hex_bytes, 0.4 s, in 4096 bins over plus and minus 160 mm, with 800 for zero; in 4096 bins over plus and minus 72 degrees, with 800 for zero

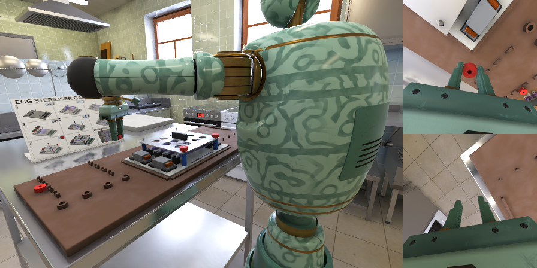R 308 159 1186, 0 100 0, -84 0 -53, 34. L -328 198 741, 0 100 0, -21 -1 -98, 28. Base. Camera 323, -1 26 97, 100 3 0

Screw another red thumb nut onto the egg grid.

800800800800800800B18AD35627CF7FE7FE40DFFF800800800
